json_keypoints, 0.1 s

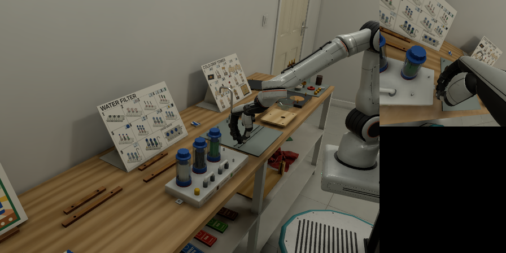R 538 175 893, 1 -1 -100, 81 -59 1, 21, tips 21 46 176, 34 87 178, 9 89 177, -14 61 79, -31 59 72. Base. Camera 288 1327 1517, 35 -83 -44, -92 -39 0
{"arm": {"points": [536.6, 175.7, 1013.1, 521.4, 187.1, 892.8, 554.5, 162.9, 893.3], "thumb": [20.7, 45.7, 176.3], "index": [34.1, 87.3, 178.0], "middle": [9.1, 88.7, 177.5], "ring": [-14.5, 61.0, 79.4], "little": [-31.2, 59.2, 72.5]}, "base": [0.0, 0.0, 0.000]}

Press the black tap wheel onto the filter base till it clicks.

{"arm": {"points": [541.6, 224.3, 1016.1, 531.2, 233.5, 896.2, 550.8, 216.4, 896.0], "thumb": [24.0, 74.9, 166.3], "index": [31.8, 73.6, 173.8], "middle": [8.2, 76.1, 172.6], "ring": [-14.8, 61.5, 78.9], "little": [-30.6, 59.1, 72.6]}}
